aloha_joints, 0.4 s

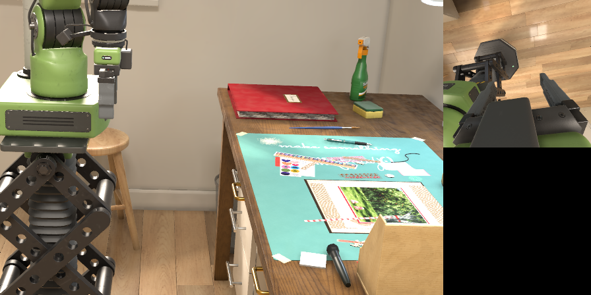R joints 66 16 2 126 1 38 -65, 153 -278 1011, 0 0 -100, 0 -100 0, 94. Torso joints 241. Camera 248 -1717 1437, 9 94 -33, 100 -8 6
[1.156, 0.280, 0.040, 2.199, 0.014, 0.663, -1.126, 1.00, 0.241]

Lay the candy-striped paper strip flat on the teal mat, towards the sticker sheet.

[1.137, 0.295, 0.051, 2.190, 0.020, 0.657, -1.099, 0.96, 0.241]
